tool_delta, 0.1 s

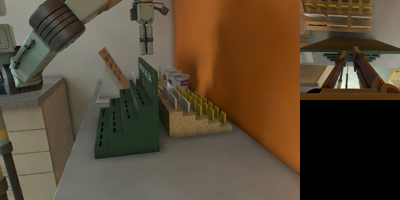R -17 63 806, 1 100 1, 18 0 -98, 16. Base. Camera 359, -1 30 95, 100 4 0

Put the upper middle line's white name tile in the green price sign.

R520510506500500470500 B500500500
